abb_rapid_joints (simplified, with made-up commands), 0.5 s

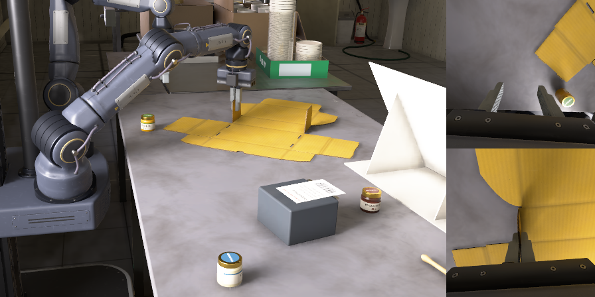R joints -30 63 8 37 -22 89 -18, 580 83 49, 2 4 -100, 81 -59 -1, 2. L joints -12 3 4 101 -16 81 20, 371 192 123, 0 -7 -100, 0 -100 7, 60. Torso joints 326. Base. Camera 135 -1555 532, 23 91 -35, 97 -23 2
T_ROB_R: MoveAbsJ [-30.1,63.2,7.8,37.4,-22.4,88.9,-17.8], v10, fine, tool0;
T_ROB_R: g_MoveTo 2.3;
T_ROB_L: MoveAbsJ [-12.4,3.3,4.0,100.8,-16.0,80.9,19.5], v10, fine, tool0;
T_ROB_L: g_MoveTo 59.8;
Set_torso [325.8];
Set_base [0.0,0.0,0.0];

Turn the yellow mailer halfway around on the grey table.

T_ROB_R: MoveAbsJ [-33.2,66.7,2.6,31.8,-19.9,87.4,11.5], v60, fine, tool0;
T_ROB_R: g_MoveTo 0.1;
Set_base [0.1,0.0,0.0];
